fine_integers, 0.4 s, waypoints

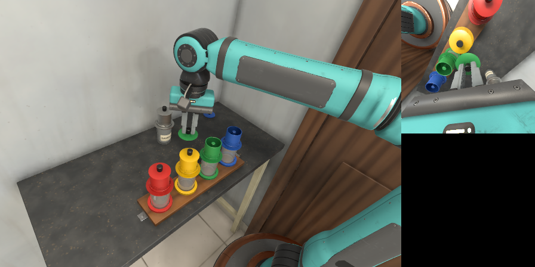R 453 228 217, 0 1 -100, 50 86 0, 14. Camera 32 492 613, 62 -46 -63, -51 -85 12
45262,22834,21744,-8198,-30307,-78,1443

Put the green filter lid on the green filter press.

42783,14930,20907,-8204,-30326,38,43
